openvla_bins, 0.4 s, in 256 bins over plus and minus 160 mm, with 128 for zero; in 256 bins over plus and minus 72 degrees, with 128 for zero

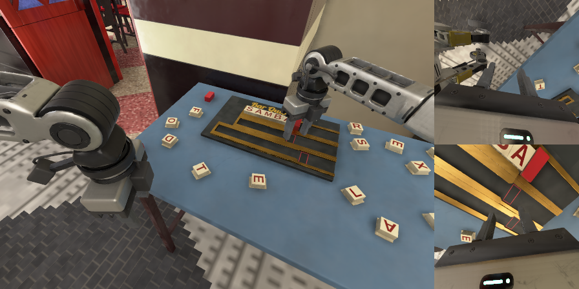R 229 -35 593, 0 70 72, 94 -25 24, 48. L -145 114 372, 0 69 72, 1 -72 69, 48. Base. Head 0 46. Camera 468, 0 -70 -72

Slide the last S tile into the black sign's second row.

128 128 128 128 128 128 112 128 128 128 128 128 128 111 87 128 128 128 128
